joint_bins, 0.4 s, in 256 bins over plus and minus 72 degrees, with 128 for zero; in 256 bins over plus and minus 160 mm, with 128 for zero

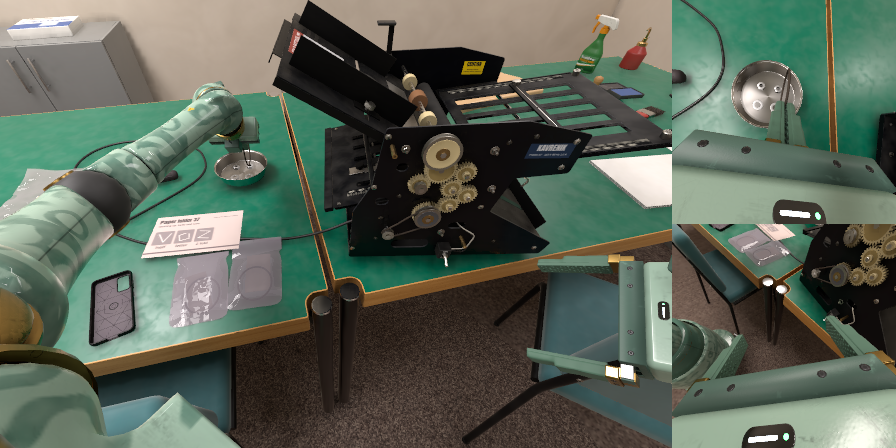R joints 60 46 -52 112 -104 71 -77, 473 -75 212, 6 79 -61, 94 15 29, 110. L joints 57 52 -33 59 55 -70 -126, 639 622 134, 51 39 -77, 60 -80 -1, 2. Torso joints 274. Camera 162 43 570, 59 37 -71, 53 -85 0

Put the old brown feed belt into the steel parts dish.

128 128 128 128 128 128 128 255 133 120 126 103 124 147 111 0 128
